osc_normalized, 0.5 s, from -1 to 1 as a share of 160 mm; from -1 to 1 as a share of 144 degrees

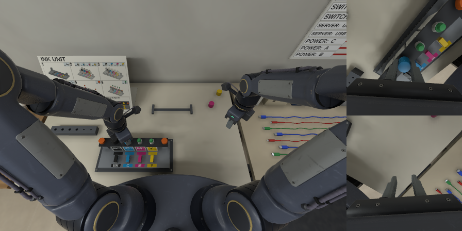R 375 -246 972, 0 0 -100, 68 -73 0, 35. L 328 203 909, 0 0 -100, -81 -58 0, 28. Base. Head 0 57. Camera 42 0 1546, 54 0 -84, 0 -100 0

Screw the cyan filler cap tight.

[0.000, 0.000, 0.000, 0.000, 0.000, 0.000, 0.36, 0.000, 0.001, -0.002, -0.001, 0.000, -0.414, 0.58, 0.000, 0.000, 0.000, 0.000, 0.000]
